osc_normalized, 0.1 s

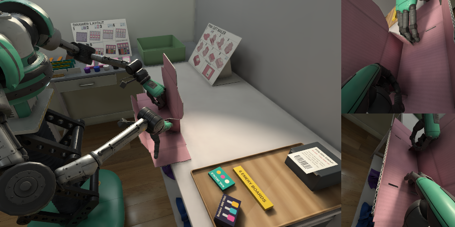R 458 -159 786, 7 -7 -99, 36 93 -4, 96, tips 15 -36 106, 21 130 107, 4 130 108, -13 130 105, -31 124 85. L 512 73 809, 21 6 -97, -57 82 -7, 0, tips 16 -36 106, 20 -50 108, 7 -45 62, -10 -43 56, -22 -42 50. Base. Camera 364 -720 1346, 20 78 -59, 96 -27 -3

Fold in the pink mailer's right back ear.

[0.034, 0.054, -0.003, -0.003, -0.024, -0.077, -1.00, 0.000, 0.000, 0.000, 0.000, 0.000, 0.000, 0.000, 0.000, 0.000, 0.000, 0.000, 0.000, 0.000, 0.000, 0.000, 0.001, 0.001, -0.029, 0.002, -0.004, 0.000, 1.00, 0.000, 0.000, 0.000, 0.000, 0.000, 0.000, 0.000, 0.000, 0.000, 0.000, 0.000, 0.000, 0.000, 0.000, 0.000, 0.000, 0.000, 0.000]
